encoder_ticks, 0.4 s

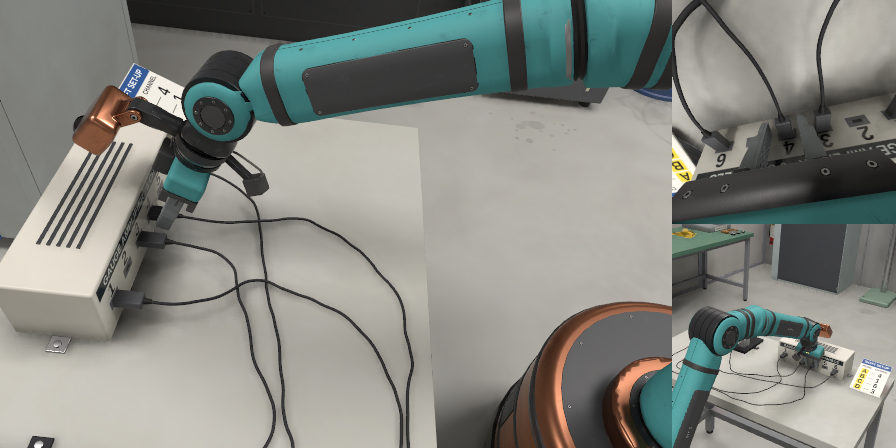R joints 22 24 89 4 43 -9, 902 -321 52, 41 -11 -91, 26 97 0, 36. Camera 824 246 628, -20 -65 -73, -98 19 9
2294,2316,3059,2095,2533,1946,36

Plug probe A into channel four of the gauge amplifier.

2299,2250,3099,2096,2560,1941,36
